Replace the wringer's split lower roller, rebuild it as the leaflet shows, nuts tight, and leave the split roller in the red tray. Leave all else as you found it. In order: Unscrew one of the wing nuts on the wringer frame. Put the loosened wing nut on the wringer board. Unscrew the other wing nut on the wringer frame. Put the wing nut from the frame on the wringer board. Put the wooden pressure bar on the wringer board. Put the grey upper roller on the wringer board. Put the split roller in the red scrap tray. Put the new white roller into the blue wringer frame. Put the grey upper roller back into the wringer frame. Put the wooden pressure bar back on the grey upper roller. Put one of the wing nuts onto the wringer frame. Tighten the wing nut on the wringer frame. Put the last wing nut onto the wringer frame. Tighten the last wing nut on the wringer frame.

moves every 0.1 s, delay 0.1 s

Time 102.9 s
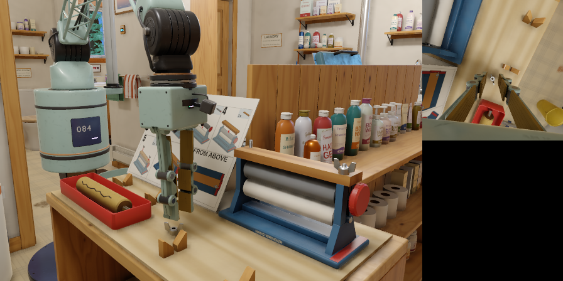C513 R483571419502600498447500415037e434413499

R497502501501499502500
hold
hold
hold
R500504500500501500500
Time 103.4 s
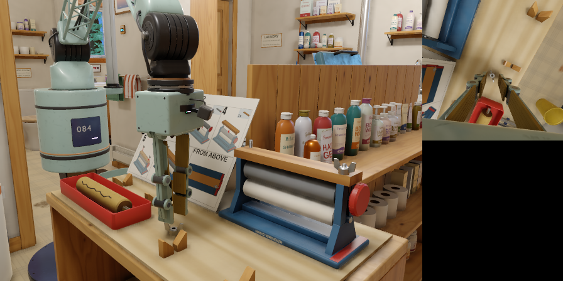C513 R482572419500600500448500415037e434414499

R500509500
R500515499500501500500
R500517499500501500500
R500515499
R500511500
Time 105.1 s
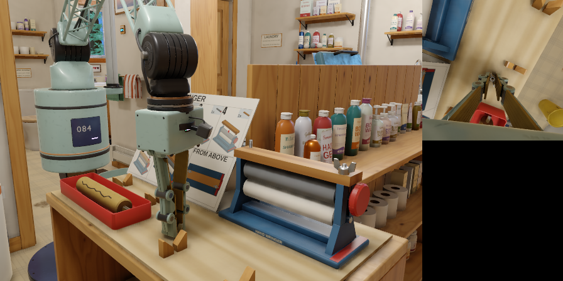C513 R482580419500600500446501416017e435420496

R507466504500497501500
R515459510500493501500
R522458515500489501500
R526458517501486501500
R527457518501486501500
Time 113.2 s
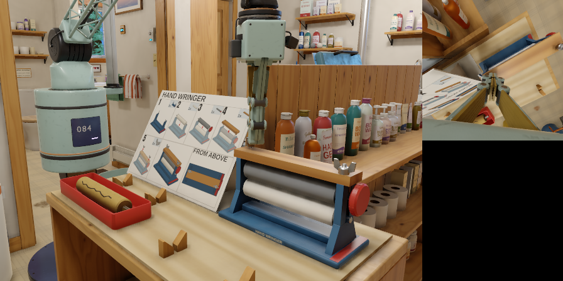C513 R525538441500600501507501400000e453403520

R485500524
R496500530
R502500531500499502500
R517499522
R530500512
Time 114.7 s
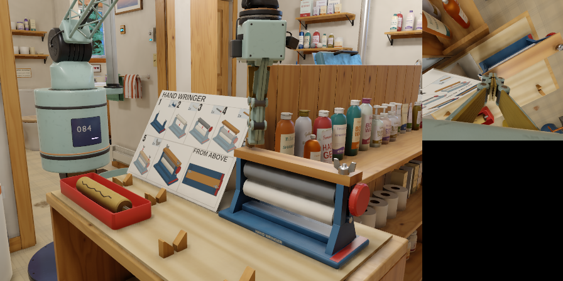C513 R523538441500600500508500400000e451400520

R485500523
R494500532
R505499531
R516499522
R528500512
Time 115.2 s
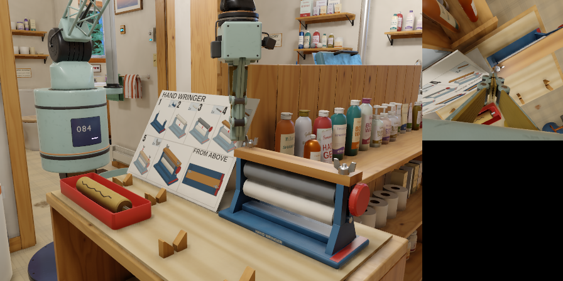C513 R519538453501600499508499400000e450391527

R536501505
R533501494
R521501483
R510500471
R503501466
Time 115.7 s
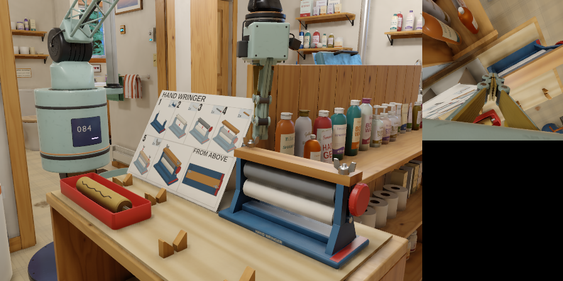C513 R532538451499600500508500400000e458403524

R490501471
R477501483
R468499493
R464499498
R472499511
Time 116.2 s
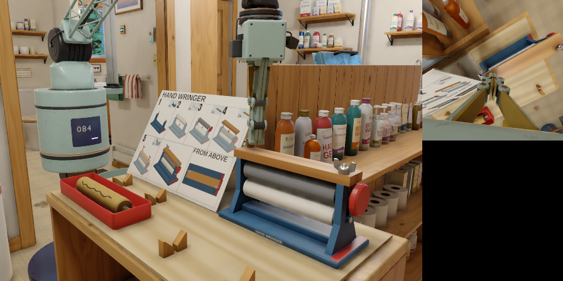C513 R523538441500600500508500400000e451400520

R485498523
R496499531
R503499531
R517500523
R530501512
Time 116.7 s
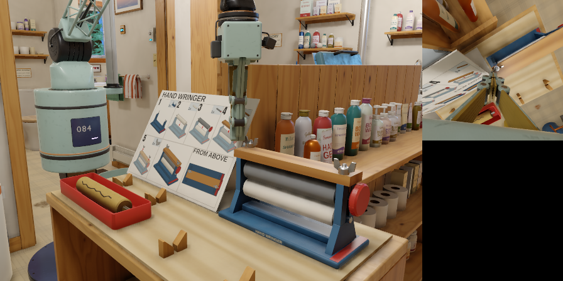C513 R518538452501600499508499400000e449391526

R533501504
R529501501
R518500497
R508501495
R503500497
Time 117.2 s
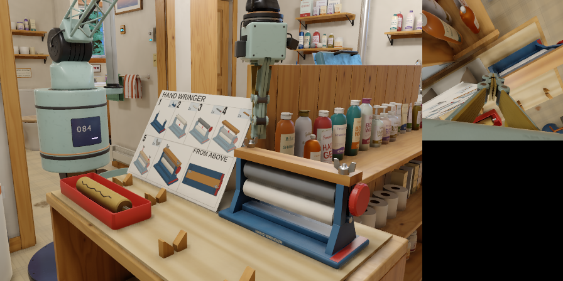C513 R531538454499600500508500400000e457399527

hold
R501500499
hold
R500499499
R500495499
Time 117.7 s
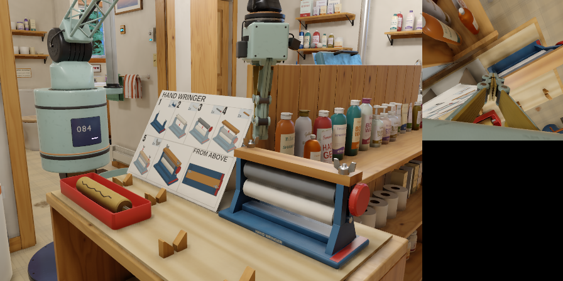C513 R531538454500600500508500400000e457399527

R499490498
R494486493
R488486488500500500537
R486492487500499500500
R487498488
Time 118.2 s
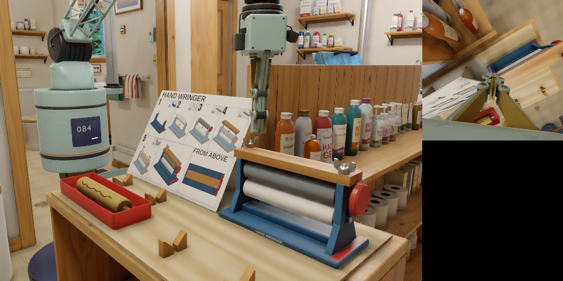C513 R528533451500600500508500400002e454396526

R492502493
R496501496
hold
R499500499
hold
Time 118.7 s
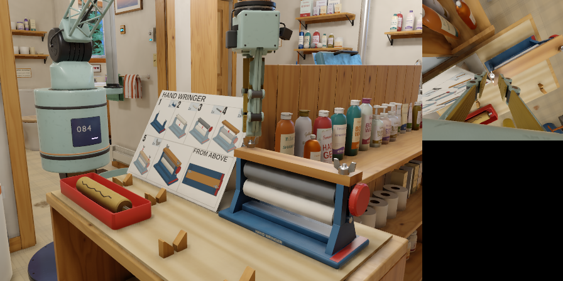C513 R525533448500600500509500400037e452396525

hold
R500502500500502500500
R500505500500503500500
R500510500500504500500
R499514500500504500500
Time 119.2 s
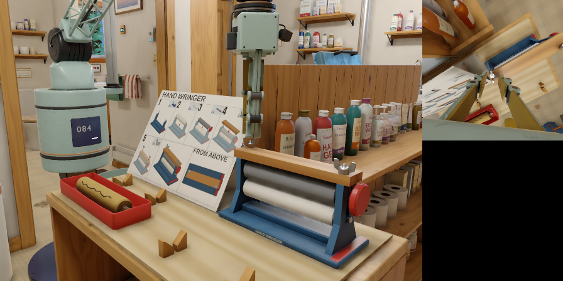C513 R525534448500600500506500400037e453396524

R499514500
R500512500
R500506500
R500503500499500500471
R500501500
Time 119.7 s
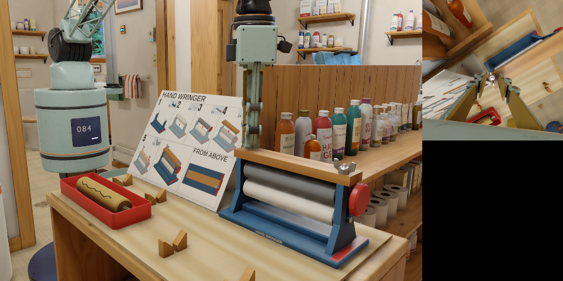C513 R525540448500600500503500400037e454399523

R501501500
hold
hold
R500500498500500499500
hold
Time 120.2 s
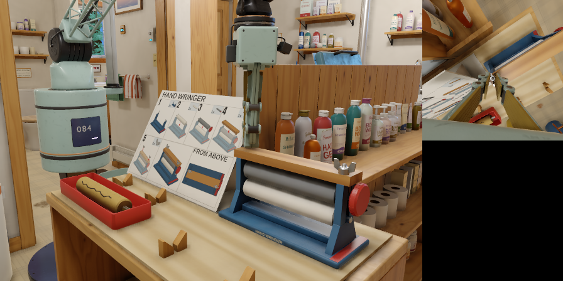C513 R525541448500600500503500400017e454399523

hold
hold
R500500499500507500500
R500500499500515500500
R500500498500519500500
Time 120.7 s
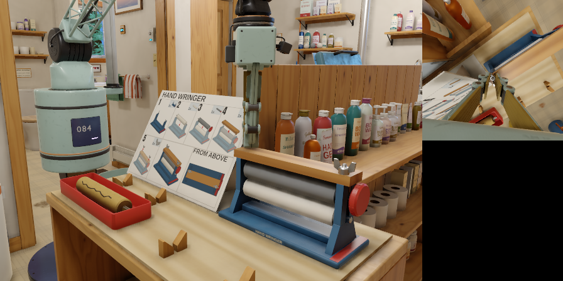C513 R525541448500600500497500400017e454399523

R500500498500519500500
R500500498500518500500
R500500498499518500500
R500500498499519500500
R500500498499520500500
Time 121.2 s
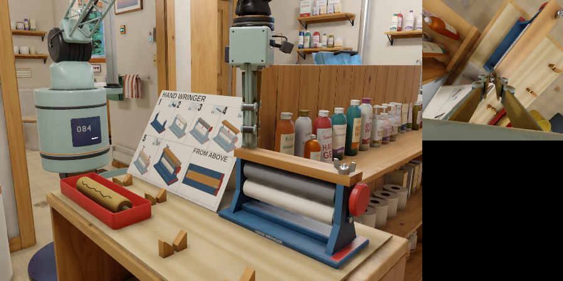C513 R525541448500600500463500407017e454399523

R500499498500520500500
R500499498500520500500
R500499498500520500500
R500499498499520500500
R500499498499518500500
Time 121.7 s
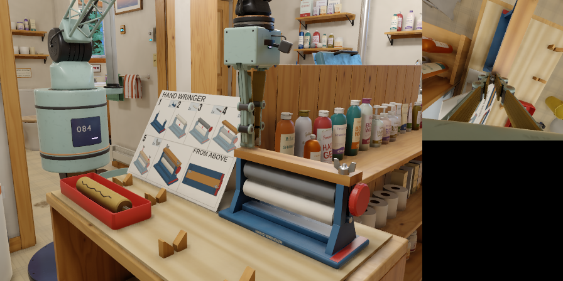C513 R525541448500600501437501423017e454399523

R500499498499514500500
hold
hold
hold
R500499498499505500523
hold
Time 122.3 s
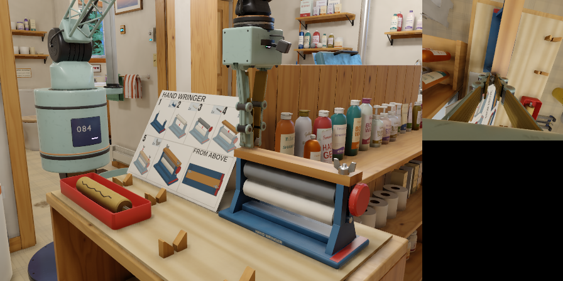C513 R525541448500600500430501429017e454399523

R500498498
R499498499500502500500
R500494500
R499487500
R496473498
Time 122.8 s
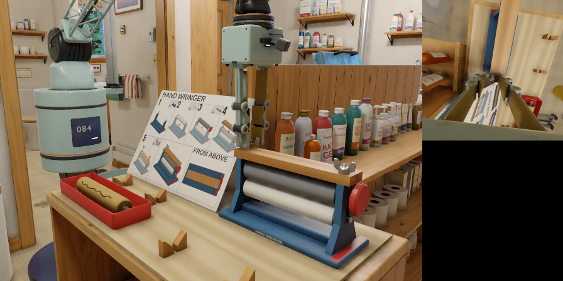C513 R525539448500600500427500431040e453399523

R489462495
R475462489
R462468483501500501540
R455474479
R455476479
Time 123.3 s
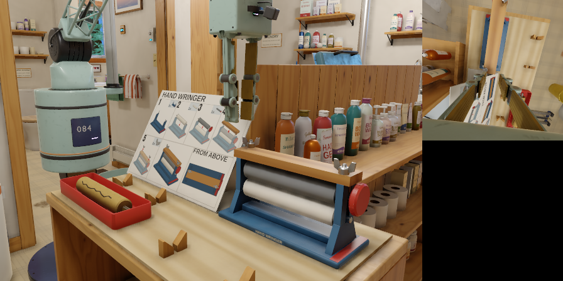C513 R513522443500600499427500431041e442386524

R460479482
R468483485
R480490490500500501500
R489494494
R495498498
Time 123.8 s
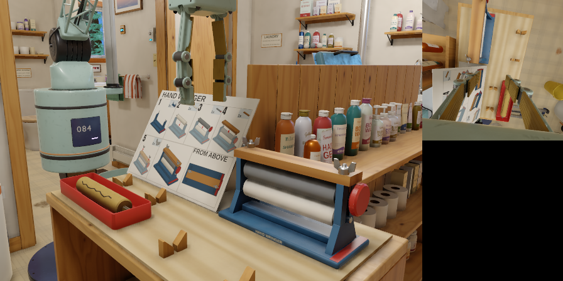C513 R497513435501600500427501431080e432380522

hold
hold
hold
hold
hold
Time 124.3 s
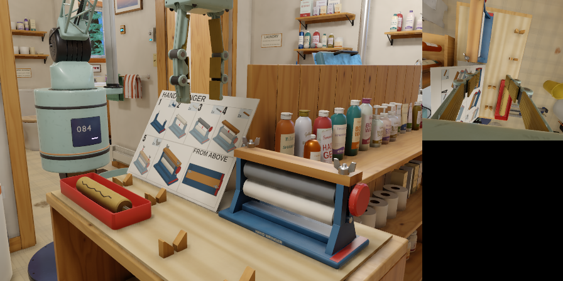C513 R496513435500600500427500431080e432380522

hold
hold
hold
hold
hold
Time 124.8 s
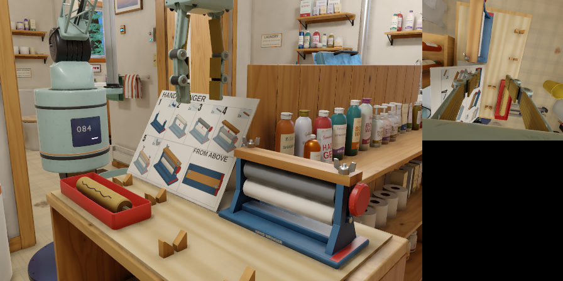C513 R496513435500600500427500431080e432380522

hold
hold
hold
hold
hold
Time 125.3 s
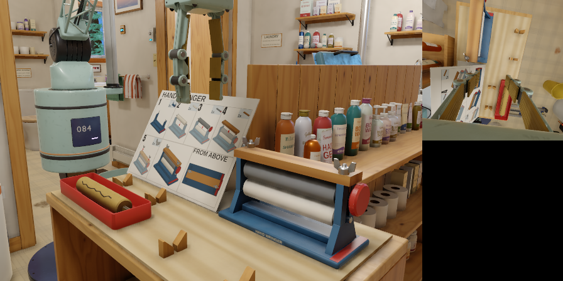C513 R496513435500600500427500431080e432380522

done
